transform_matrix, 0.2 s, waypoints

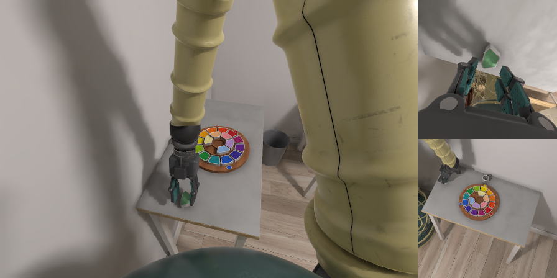R 439 -40 59, -33 17 -93, -47 -88 1, 47. Base. Camera 127 -25 609, 68 -22 -70, -30 -95 0
matrix: 0.818 -0.469 -0.332 0.439 -0.438 -0.883 0.169 -0.040 -0.373 0.007 -0.928 0.059; gripper: 0.047
base: 0.000 0.000 0.000

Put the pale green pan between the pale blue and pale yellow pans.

matrix: 0.818 -0.469 -0.333 0.438 -0.438 -0.883 0.169 -0.041 -0.373 0.007 -0.928 0.045
